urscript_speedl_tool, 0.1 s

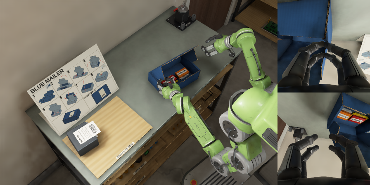R 368 1121 1042, -48 74 47, -61 11 -79, 29, tips 18 -23 146, 18 22 146, -18 22 146, -18 -22 146. L 131 1230 884, -30 45 84, -92 10 -38, 0, tips 17 5 145, 18 -4 146, -18 -5 145, -18 8 145. Base. Camera 1338, 0 83 55, 100 0 0

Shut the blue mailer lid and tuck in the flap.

speedl(in_tool([-0.093, -0.024, -0.017, -0.16, 0.31, -1.09]), a=5) # right
rq_move(174) # right
set_thumb([0.000, -0.024, 0.002]) # right
set_index([0.000, 0.018, -0.002]) # right
set_middle([0.000, 0.022, 0.001]) # right
set_ring([0.000, -0.020, 0.002]) # right
speedl(in_tool([0.000, 0.000, 0.000, 0.00, 0.00, 0.00]), a=5) # left
rq_move(254) # left
set_thumb([0.000, 0.000, 0.000]) # left
set_index([0.000, 0.000, 0.000]) # left
set_middle([0.000, 0.000, 0.000]) # left
set_ring([0.000, 0.000, 0.000]) # left
set_base([0.000, 0.000, 0.00])
